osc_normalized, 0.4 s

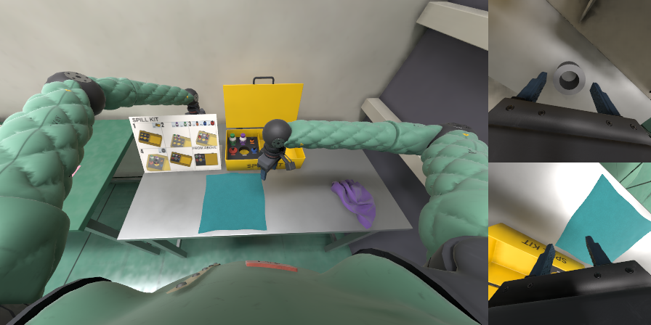R 506 -142 202, 0 0 -100, -68 73 0, 60. L 960 198 61, -14 -6 -99, -40 92 0, 84. Base. Head -5 52. Camera 141 -8 752, 61 -5 -79, -9 -100 0

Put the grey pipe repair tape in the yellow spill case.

[0.002, -0.001, -0.001, 0.000, 0.000, 0.000, -0.08, -0.005, -0.004, -0.093, 0.000, 0.000, 0.000, -0.52, 0.000, 0.000, 0.000, 0.000, 0.000]
